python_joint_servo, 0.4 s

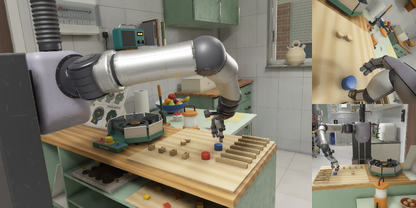R joints 110 63 41 88 -44 -31 -53, 525 -272 62, 0 0 -100, 69 72 0, 44, tips 13 11 104, 20 67 105, 5 67 105, -8 34 55. Torso joints 838. Base. Camera -286 -678 390, 74 65 -20, 65 -76 -8
arm.servo_j([1.927, 1.096, 0.711, 1.530, -0.776, -0.537, -0.932])
arm.gripper.move(0.044)
arm.move_thumb(0.013, 0.011, 0.104)
arm.move_index(0.020, 0.067, 0.105)
arm.move_middle(0.005, 0.067, 0.105)
arm.move_ring(-0.008, 0.034, 0.055)
torso.move(0.838)
base.move(0.000, 0.000, 0.000)

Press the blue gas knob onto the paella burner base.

arm.servo_j([1.862, 1.083, 0.734, 1.504, -0.747, -0.509, -0.975])
arm.move_thumb(0.013, 0.010, 0.104)
